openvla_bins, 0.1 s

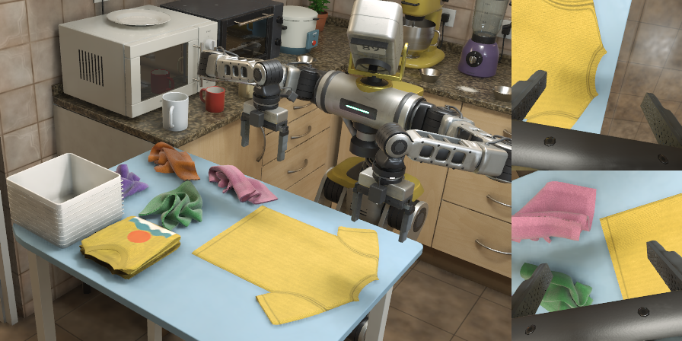R 18 -57 1711, -6 89 46, 77 33 -54, 110. L 274 122 1454, -6 89 46, 77 33 -54, 110. Base. Camera 906, 6 -89 -46

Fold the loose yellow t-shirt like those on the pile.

128 128 128 128 128 128 255 127 128 128 128 128 128 255 130 128 133
